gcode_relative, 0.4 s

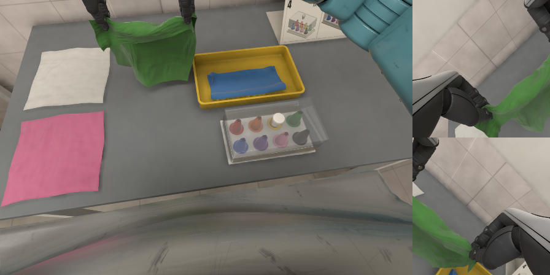R 548 -31 260, 5 0 -100, 100 -1 5, 0, tips 16 34 124, 22 46 124, 5 44 124. L 550 149 260, 5 0 -100, -100 1 -5, 0, tips 16 -38 125, 21 -50 126, 5 -48 125. Base. Head -9 66. Camera 118 -9 546, 40 -6 -91, -15 -99 0

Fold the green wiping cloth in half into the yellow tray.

T1 G91 G1 X-12.5 Y-39.4 Z10.1
T2 G91 G1 X-13.1 Y-38.9 Z10.2
